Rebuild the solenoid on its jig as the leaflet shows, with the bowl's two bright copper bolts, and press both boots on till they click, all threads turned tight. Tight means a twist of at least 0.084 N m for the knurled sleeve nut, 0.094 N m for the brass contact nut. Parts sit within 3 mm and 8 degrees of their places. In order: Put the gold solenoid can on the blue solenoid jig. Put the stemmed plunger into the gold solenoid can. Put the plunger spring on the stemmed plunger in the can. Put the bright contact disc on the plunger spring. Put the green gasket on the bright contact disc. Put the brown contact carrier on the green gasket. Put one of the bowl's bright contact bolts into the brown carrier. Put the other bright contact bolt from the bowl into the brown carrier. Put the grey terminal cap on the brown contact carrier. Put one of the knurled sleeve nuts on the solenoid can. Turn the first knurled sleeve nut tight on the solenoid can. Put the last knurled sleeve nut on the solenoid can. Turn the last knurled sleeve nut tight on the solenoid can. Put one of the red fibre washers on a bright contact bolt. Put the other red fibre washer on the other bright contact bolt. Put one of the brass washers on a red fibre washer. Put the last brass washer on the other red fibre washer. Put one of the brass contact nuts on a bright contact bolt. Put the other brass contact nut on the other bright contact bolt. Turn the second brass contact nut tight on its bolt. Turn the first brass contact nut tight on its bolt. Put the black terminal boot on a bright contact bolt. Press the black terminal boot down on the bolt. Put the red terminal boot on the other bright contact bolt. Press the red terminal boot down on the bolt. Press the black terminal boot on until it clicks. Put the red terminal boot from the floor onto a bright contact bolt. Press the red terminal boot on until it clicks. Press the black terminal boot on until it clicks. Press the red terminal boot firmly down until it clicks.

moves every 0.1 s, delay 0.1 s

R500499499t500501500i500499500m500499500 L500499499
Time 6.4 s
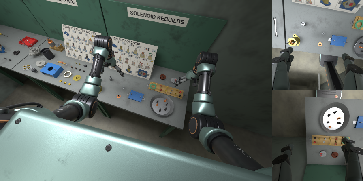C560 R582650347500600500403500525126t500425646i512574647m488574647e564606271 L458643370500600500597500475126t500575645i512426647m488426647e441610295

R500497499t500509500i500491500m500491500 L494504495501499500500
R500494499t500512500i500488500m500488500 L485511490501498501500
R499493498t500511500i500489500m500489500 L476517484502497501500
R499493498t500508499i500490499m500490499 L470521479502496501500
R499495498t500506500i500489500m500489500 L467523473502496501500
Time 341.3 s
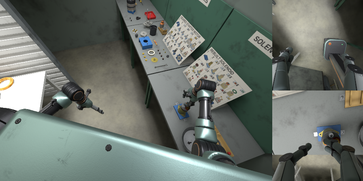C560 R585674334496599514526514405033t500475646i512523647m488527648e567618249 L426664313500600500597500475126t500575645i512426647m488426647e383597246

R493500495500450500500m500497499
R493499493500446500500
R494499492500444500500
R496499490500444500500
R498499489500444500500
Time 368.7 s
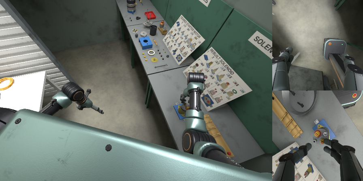C560 R589670328522597487408524530032t500475646i512524647m488524647e559615258 L426664313500600500597500475126t500575645i512426647m488426647e383598246

R512499488503463508500
R514502486504457507500
R513503487504459505500
R508505492502474503500
R503507497501490501500
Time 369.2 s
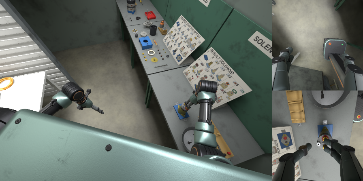C559 R594670323513599505407514466032t500475646i512524647m488524647e566620244 L426664313500600500597500475126t500575645i512426647m488426647e383598247

hold
R500501500
R500499499500500500500
R501499498
hold
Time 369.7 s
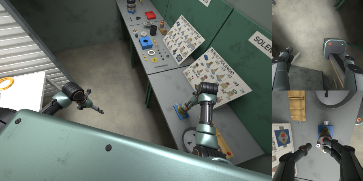C560 R594672323513599505408514464032t500475646i512524647m488524647e567620243 L426664313500600500597500475126t500575645i512426647m488426647e383598246

R501502499
R500505499
R500506499
R500505499
hold
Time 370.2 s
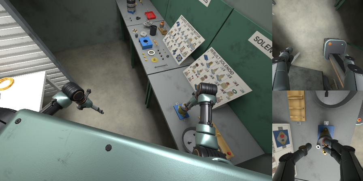C560 R594674323513599505408514464031t500475646i512524647m488523646e567620243 L426664313500600500597500475126t500575645i512426647m488426647e383598246

Rm500501501
hold
Rm500502502
R502502498500504499500
R503502494500524499500
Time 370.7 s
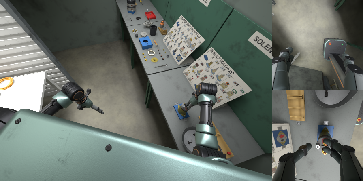C559 R594674323513599505407514466031t500475646i512524647m488523646e567620244 L426664313500600500597500475126t500575645i512426647m488426647e383598247

R503503490500546500500m500502502
R502503488500555500500m500503502
R500503488499556500500
R497502489499557500500
R494501489499557500500m500501500
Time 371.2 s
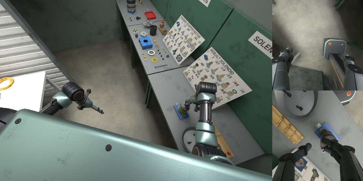C560 R594674319512599494413513548032t500475646i512523647m488524647e567619245 L426664313500600500597500475126t500575645i512426647m488426647e383598246

R492501490499557500500
R491502493500557500500
R491502495500555500500m500499500
R490501497499556501500i500501500
R490501500499557501500
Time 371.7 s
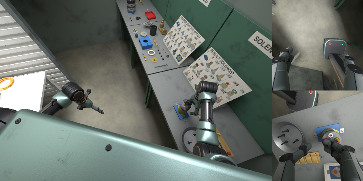C560 R588674316499599487510513599031t500475646i512523647m488524647e569619247 L426664313500600500597500475126t500575645i512426647m488426647e383598246

R490501502500556501500
R491501503500556500500
R492501505500557501500
R494501507500557501500
R496501508500556501500
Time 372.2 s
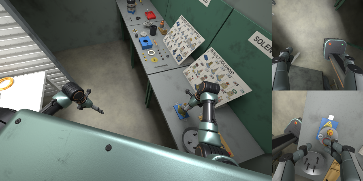C560 R584674318488599494586513549031t500475646i512523646m488524647e570619246 L426664313500600500597500475126t500575645i512426647m488426647e383598246

R498501509500555501500m500499500
R500501509500556501500i500502500
R502501509500557501500
R505501508500556501500
R506501507501555500500
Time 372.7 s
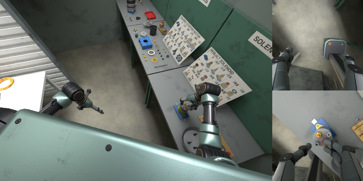C560 R585674325489599508579513440031t500475646i512523646m488524647e570620243 L426664313500600500597500475126t500575645i512426647m488426647e383598246

R508501505501556500500
R509500504501553501500i500502501
R506497502500532501500
R502495500500512500500
R501495499
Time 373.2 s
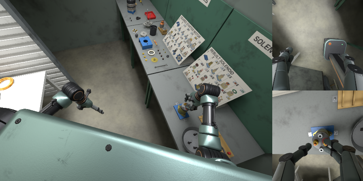C560 R588673327497599513521514403032t500475646i512525647m488523647e569620242 L426664313500600500597500475126t500575645i512426647m488426647e383598246

hold
Ri500499500
hold
R499499499500496500500
R496499497500475500500
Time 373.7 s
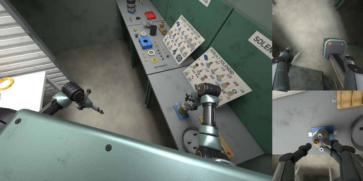C560 R588673327497599513522514403031t500475646i512524647m488523647e569620242 L426664313500600500597500475126t500575645i512426647m488426647e383598246

R492499496501453500500
R492500494501445500500
R493500492500445500500
R496499490500445500500
R497498490500444500500
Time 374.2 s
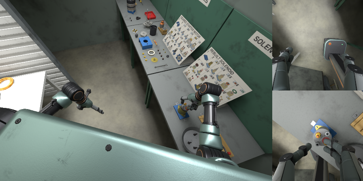C560 R584673323487599505593514465031t500475646i512524647m488523647e571619243 L426664313500600500597500475126t500575645i512426647m488426647e383598246

R499499489500444500500
R501500489500445500500
R503500489500444500500
R505499490500444500500
R507499492500445499500
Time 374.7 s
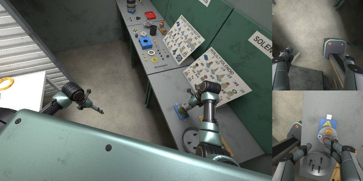C560 R585673317489599491576514563031t500475646i512524647m488523647e570619246 L426664313500600500597500475126t500575645i512426647m488426647e383598246

R508499494500444499500
R509499495500444500500
R510499496500445500500
R510500498500444500500
R510500501500444500500
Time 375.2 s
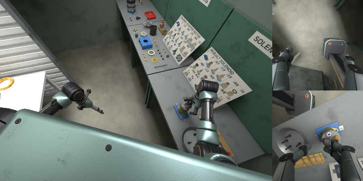C560 R590673316503599487483514598031t500475646i512524647m488523647e568619247 L426664313500600500597500475126t500575645i512426647m488426647e383598246

R509499503500443500500
R508499505500445500500
R507499507500444500500
R506499508500443499500
R504499508500444499500
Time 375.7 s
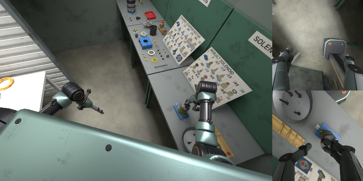C560 R594673319513599495406514532031t500475646i512524647m488523647e566619245 L426664313500600500597500475126t500575645i512426647m488426647e383598246

R501499508500444500500
R499500508500448500500
R499504504501469500500
R501506500501495500500
R502504494500526500500m500501500
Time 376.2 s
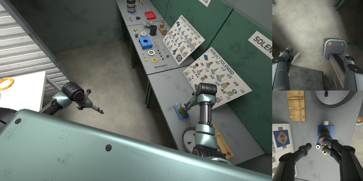C560 R594674323513599506408514465031t500475646i512523646m488523647e566620243 L426664313500600500597500475126t500575645i512426647m488426647e383598246

R503504490499548500500
R501503488500556500500
R498502488500557500500
R495502488500557501500i500505502
R494501489500557501500
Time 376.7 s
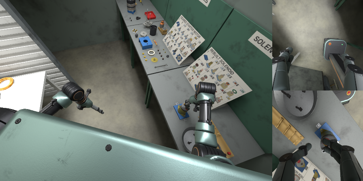C560 R594674318512599493414514550030t500475646i512521646m488523646e566620245 L426664313500600500597500475126t500575645i512426647m488426647e383598246

R492501491500557500500i500505501
R491501494499556500500
R490501496499558501500i500505501
R489501498500558501500
R489501500500557501500i500505501
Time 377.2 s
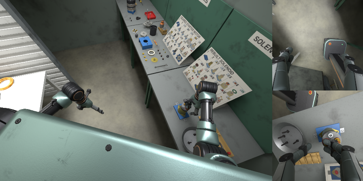C560 R588674316499599487512513598031t500475646i512522646m488523646e569619246 L426664313500600500597500475126t500575645i512426647m488426647e383598246

R490501502499557501500
R491501504499557501500
R492501506500558500500
R495502508500557500500
R497501509500556501500
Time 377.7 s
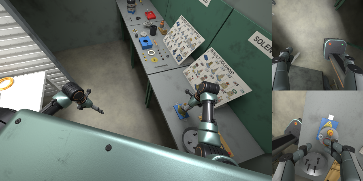C560 R584675319488599495591513539031t500475646i512523646m488523646e570619245 L426664313500600500597500475126t500575645i512426647m488426647e383598247

R499501509500557502500
R501501509500557501500i500504501
R503502509500557501500
R505502508500556501500
R507502507500558501500
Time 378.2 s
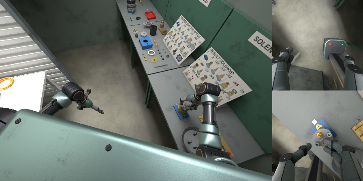C559 R585675325489599509579514440031t500475646i512524647m488523646e570620243 L426664313500600500597500475126t500575645i512426647m488426647e383598247

R509502505500557501500
R509501503500551501500m500500501
R506498500500532500500
R502495498
hold
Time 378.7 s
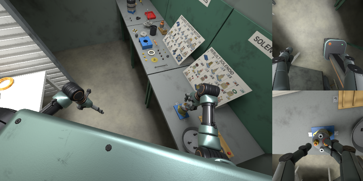C560 R588674327497599513522514403033t500475646i512526647m488524647e569620242 L426664313500600500597500475126t500575645i512426647m488426647e383598246

Ri500501500
Ri500499500
hold
R500499499500495500500i500498499m500500499
R496498497500474500500
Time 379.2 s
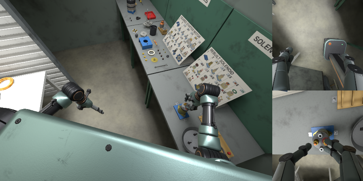C560 R588673327497599513525514404032t500475646i512526647m488524647e569620242 L426664313500600500597500475126t500575645i512426647m488426647e383598246

R493498495501453500500i500498500
R493499493501445501500i500499500
R494499492500445500500i500499500
R495499491500444500500
R496499490500443500500
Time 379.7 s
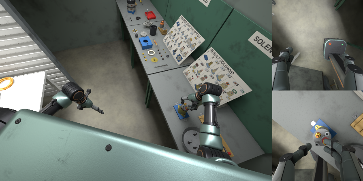C560 R584673323487599505593514467032t500475646i512524647m488524646e571619243 L426664313500600500597500475126t500575645i512426647m488426647e383598246

R499499489500444500500
R501500489500444500500
R504500490500444500500
R505499490501444500500
R507499492501444500500
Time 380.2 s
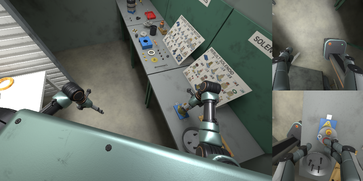C560 R585673318489599491575514565032t500475646i512524647m488524646e570619246 L426664313500600500597500475126t500575645i512426647m488426647e383598246

R508499493500445499500
R509499495500444499500
R510500497500444500500
R510500499500444500500
R510499501500444499500
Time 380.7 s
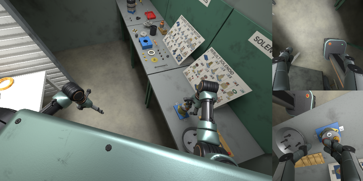C560 R589673316501599486491514599032t500475646i512524647m488524646e569619247 L426664313500600500597500475126t500575645i512426647m488426647e383598246

R509499503500444499500
R508499505500445500500
R507499506500445500500
R506499508501445500500
R503499509501444500500
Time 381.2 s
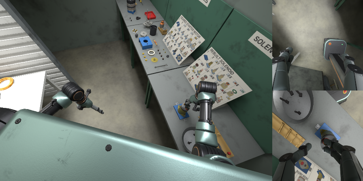C560 R594673319512599494410514541032t500475646i512524647m488524646e567619245 L426664313500600500597500475126t500575645i512426647m488426647e383598246

R501499509500442499500
R500500508500449499500
R499504504500471500500
R500506499500498500500
R502504493500528500500
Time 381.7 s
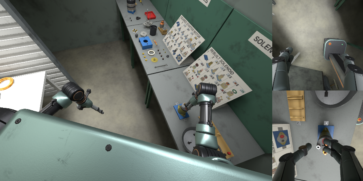C560 R594674323513599505406514468030t500475646i512522646m488523646e567620244 L426664313500600500597500475126t500575645i512426647m488426647e383598246

R502503489500549501500m500501501
R500502488500558501500
R498502488500558500500i500504502m500501501
R495501489499557500500i500505502
R492501489499558500500i500507502
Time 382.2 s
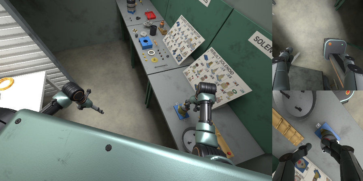C560 R594675318511599492422513561029t500475646i512519645m488524647e567619246 L426664313500600500597500475126t500575645i512426647m488426647e383598246

R491501491500557500500i500508502
R490501493500557501500i500509502
R489501496499556501500i500509503
R489501499499556501500i500510503
R489502502500557501500
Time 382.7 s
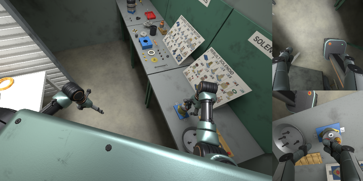C559 R588675316498599487513513598031t500475646i512522647m488523647e569619247 L426664313500600500597500475126t500575645i512426647m488426647e383598247

R490502503500558500500i500508502
R492501505499556501500
R493501506499556501500i500508501
R495502508500556501500m500502500
R497502509500557501500
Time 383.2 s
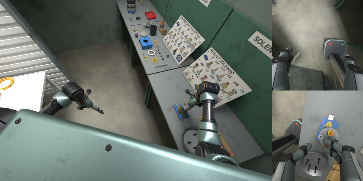C559 R584675319488599494588513546032t500475646i512525647m488522647e570619246 L426664313500600500597500475126t500575645i512426647m488426647e383598247

R500501509500557501500i500505501
R502501509499556501500
R504502508499556501500i500504501m500502501
R506502507500557501500m500502501
R508502506500557500500i500503501
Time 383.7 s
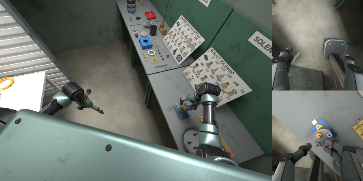C560 R584675325489599509578514439032t500475646i512526647m488523646e570620243 L426664313500600500597500475126t500575645i512426647m488426647e383598246

R510502504500558501500
R509501502500551501500i500502501m500503501
R506498499500529500500
R502495498500510500500
Ri500501500
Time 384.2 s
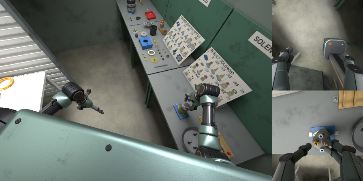C560 R588674327497599514521514403034t500475646i512527648m488525647e569620242 L426664313500600500597500475126t500575645i512426647m488426647e383598246

Ri500499500
Ri500497499m500499499
Ri500497499m500498499
R499499498500493500500
R496499496500471500500m500499500
R493499494500451500500
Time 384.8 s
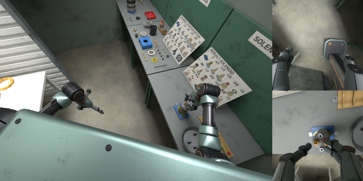C560 R587673327496599514530514406032t500475646i512524647m488524646e570620242 L426664313500600500597500475126t500575645i512426647m488426647e383598246

R492499493500444500500
R493499492500444500500
R496499491500445500500
R498499490500444500500
R499499489500444500500
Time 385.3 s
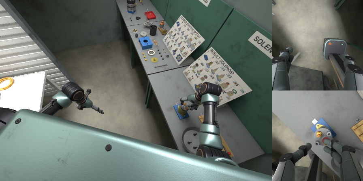C560 R584673322486599503597514479032t500475646i512524647m488524647e571619244 L426664313500600500597500475126t500575645i512426647m488426647e383598246

R501499489501444500500
R503499490501443500500
R505499490500444500500
R507499492500444500500
R509500493500444500500
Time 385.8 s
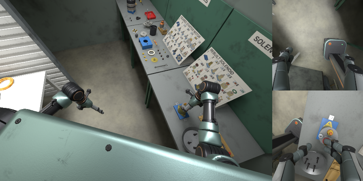C560 R585673317491599490566514574032t500475646i512524647m488524647e570619246 L426664313500600500597500475126t500575645i512426647m488426647e383598246

R510500495500445499500
R510499497500443499500
R510499499500444500500
R510500501500444500500
R509500504500444500500
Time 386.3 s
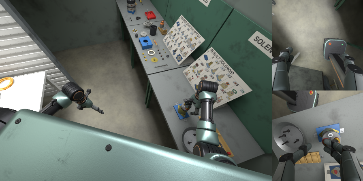C560 R590673316503599487479514597032t500475646i512524647m488524647e568619247 L426664313500600500597500475126t500575645i512426647m488426647e383598246

R508499506500444500500
R507499507500445500500
R505499507500444500500
R503499508501443500500
R501499509501443500500
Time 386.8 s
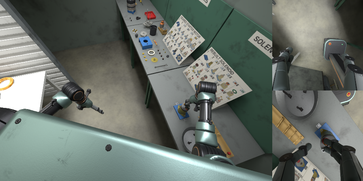C560 R594673320513599497403513518032t500475646i512524647m488524647e567620244 L426664313500600500597500475126t500575645i512426647m488426647e383598246

R500501507500452499500
R500504503500474499500
R500506499500501500500
R501504493500531500500
R502502489500551500500
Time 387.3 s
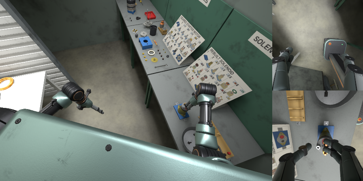C559 R595675323513599504404514475030t500475646i512523646m488521646e567620244 L426664313500600500597500475126t500575645i512426647m488426647e383598247

R500502488500557501500m500503501
R498502488500557501500m500504502
R495501489500556500500
R493501490499557500500i500502501
R491501492499558500500
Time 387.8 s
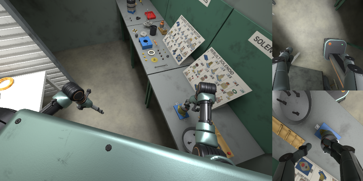C560 R593675317510599491430513570030t500475646i512522646m488523646e567619246 L426664313500600500597500475126t500575645i512426647m488426647e383598246

R491502494499556501500i500502501m500503501
R490502496499557501500
R489502497499558501500i500503501
R489502500499557500500
R490502502499556500500
